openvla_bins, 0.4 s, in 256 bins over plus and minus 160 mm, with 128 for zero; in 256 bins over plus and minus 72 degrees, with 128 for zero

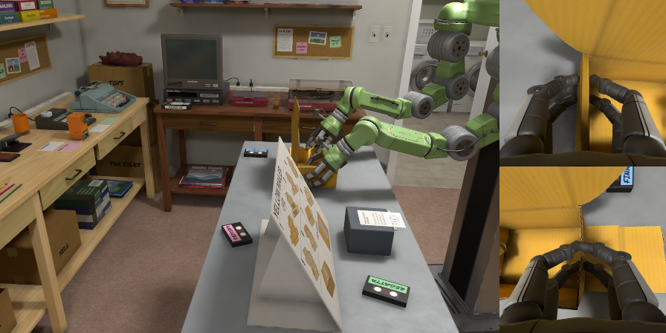R 238 -65 1618, -61 76 22, -3 -30 95, 0, tips 19 -8 145, 18 2 142, -18 6 145, -18 -7 146. L 196 37 1433, -71 60 36, 2 -50 87, 12, tips 18 17 145, 18 -12 144, -18 -15 144, -18 17 145. Base. Camera 1522, 1 -92 -40

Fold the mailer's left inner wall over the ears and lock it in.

129 128 128 128 128 128 3 128 122 131 128 135 131 128 134 131 128 122 132 127 142 134 123 125 134 19 128 127 128 128 128 128 128 127 128 128 128 128 128 128 128
